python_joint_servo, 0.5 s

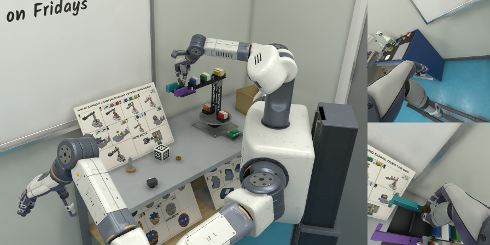R joints 29 105 -26 94 76 -68 50, 446 -657 297, 0 0 -100, 67 -74 0, 9, tips 15 30 125, 16 63 126, 7 45 69, -10 42 62, -22 41 55. L joints 80 55 -52 100 65 -91 36, 599 309 332, 0 0 -100, -100 0 0, 96, tips 15 12 123, 21 -106 124, 4 -106 125, -13 -107 122, -28 -104 102. Torso joints 630. Base. Camera 121 1047 1039, 16 -86 -48, -98 -19 1
right.servo_j([0.503, 1.838, -0.449, 1.644, 1.322, -1.180, 0.881])
right.gripper.move(0.009)
right.move_thumb(0.015, 0.030, 0.125)
right.move_index(0.016, 0.063, 0.126)
right.move_middle(0.007, 0.045, 0.069)
right.move_ring(-0.010, 0.042, 0.062)
right.move_little(-0.022, 0.041, 0.055)
left.servo_j([1.399, 0.966, -0.914, 1.739, 1.139, -1.584, 0.621])
left.gripper.move(0.096)
left.move_thumb(0.015, 0.012, 0.123)
left.move_index(0.021, -0.106, 0.124)
left.move_middle(0.004, -0.106, 0.125)
left.move_ring(-0.013, -0.107, 0.122)
left.move_little(-0.028, -0.104, 0.102)
torso.move(0.630)
base.move(0.000, 0.000, 0.000)

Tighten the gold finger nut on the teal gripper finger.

right.servo_j([0.502, 1.838, -0.448, 1.644, 1.323, -1.182, 0.881])
right.gripper.move(0.015)
right.move_thumb(0.009, 0.027, 0.125)
right.move_index(0.023, 0.067, 0.126)
right.move_middle(0.007, 0.044, 0.070)
